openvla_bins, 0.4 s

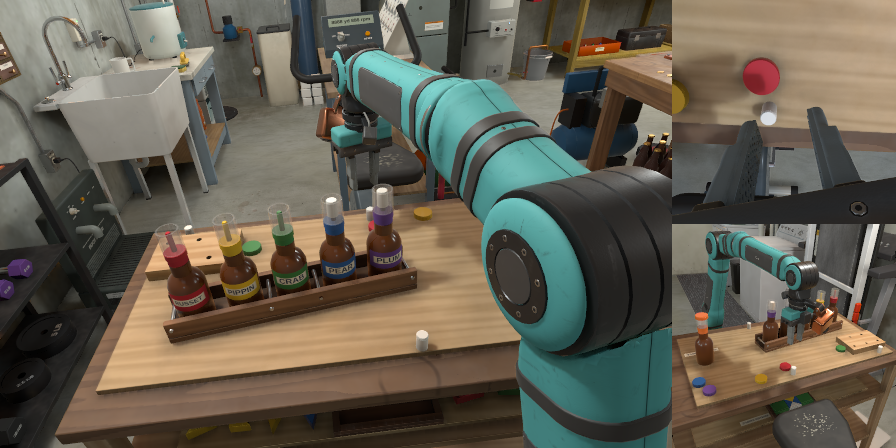R 58 -90 870, 8 83 56, -93 26 -26, 35. Camera 553, -8 -82 -56

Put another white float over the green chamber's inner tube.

136 145 161 127 130 130 81
